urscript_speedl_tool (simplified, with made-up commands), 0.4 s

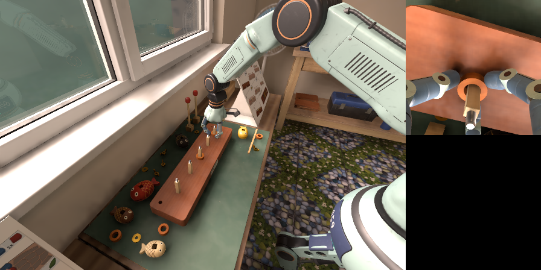R 50 527 672, 0 100 5, -62 4 -78, 32, tips 0 -25 146, 19 11 145, -22 12 146. Base. Camera 592, -1 63 78, 100 1 0

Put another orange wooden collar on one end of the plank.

speedl(in_tool([0.002, 0.000, -0.006, 0.00, 0.00, 0.00]), a=5)
rq_move(190)
set_thumb([0.000, 0.000, 0.000])
set_index([0.007, 0.004, 0.002])
set_middle([0.000, 0.000, 0.000])
set_base([0.000, 0.000, 0.000])
